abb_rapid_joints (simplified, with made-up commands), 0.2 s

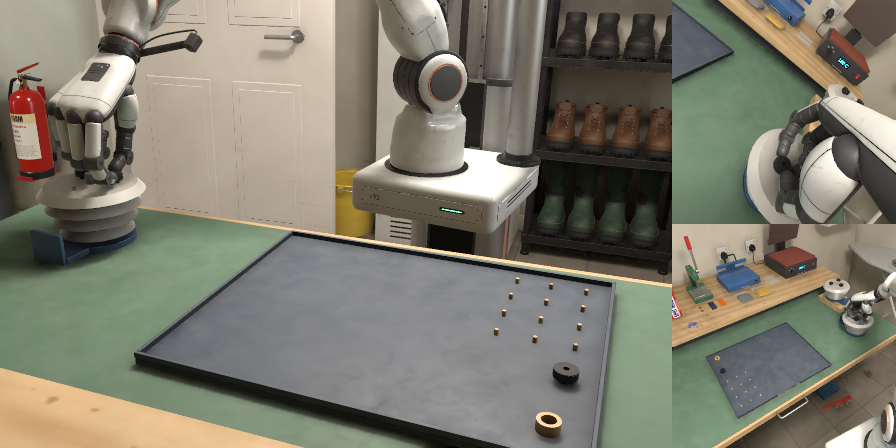R joints 38 22 97 29 49 -87, 620 -298 925, 1 0 -100, 99 16 1, 5, tips 15 47 154, 34 84 158, 9 63 99, -14 59 88, -31 58 79. Torso joints 440. Base. Camera 1359 528 1263, -81 -46 -36, -50 87 0
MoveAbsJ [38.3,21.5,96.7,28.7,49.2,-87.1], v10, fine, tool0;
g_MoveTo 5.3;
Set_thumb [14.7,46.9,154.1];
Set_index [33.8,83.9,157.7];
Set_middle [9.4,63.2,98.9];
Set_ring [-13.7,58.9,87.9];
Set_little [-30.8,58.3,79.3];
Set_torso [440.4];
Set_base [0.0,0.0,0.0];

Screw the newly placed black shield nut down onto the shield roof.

MoveAbsJ [38.3,21.5,96.8,28.8,49.1,-87.2], v10, fine, tool0;
g_MoveTo 0.0;
Set_thumb [23.7,50.9,152.1];
Set_index [26.8,79.9,154.7];
Set_middle [9.3,63.2,99.1];
Set_ring [-13.7,58.9,88.1];
Set_little [-30.1,58.4,78.5];
